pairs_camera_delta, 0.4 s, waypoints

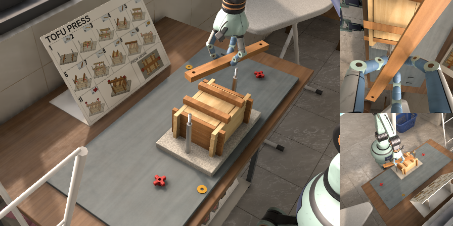R 165 -162 1111, 0 74 68, -56 -56 61, 36, tips 0 -27 146, 21 14 146, -22 14 146. Base. Camera 848, 1 -74 -68

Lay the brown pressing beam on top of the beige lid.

position x=-49 y=+66 z=-63 rotation rx=-0.5 ry=-14.5 rz=-12.9 grip=-15 thumb thumb_x=+0 thumb_y=+11 thumb_z=-4 index index_x=-3 index_y=-7 index_z=-2 middle middle_x=+3 middle_y=-7 middle_z=-2
